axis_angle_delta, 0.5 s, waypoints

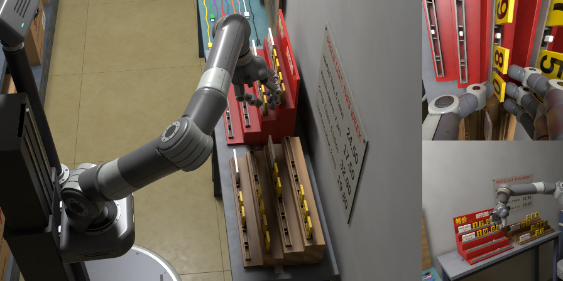R 573 249 149, 32 -2 -95, 95 -4 32, 14, tips 0 -9 175, 30 31 178, 0 28 180, -30 31 178. Camera 291 -1091 1448, 7 68 -73, 99 -12 -2

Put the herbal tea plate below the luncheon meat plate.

position: -0.1 -0.1 1.7; gripper: 1.6; thumb: 0.0 0.1 -0.1; index: 0.0 0.0 0.0; middle: 0.0 0.2 0.0; ring: 0.0 0.0 0.0
